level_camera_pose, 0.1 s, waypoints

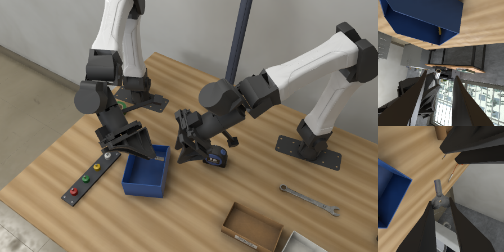R -101 666 449, 46 60 -66, 53 -78 -33, 25. L -24 673 455, -82 56 -15, 17 -1 -99, 40. Camera 841, 0 78 63, 100 0 0
R475667362546560434553422467025 L494668364418556485517499401040

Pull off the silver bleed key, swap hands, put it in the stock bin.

R476666362547559434551421466015 L492668364418556486515498401040
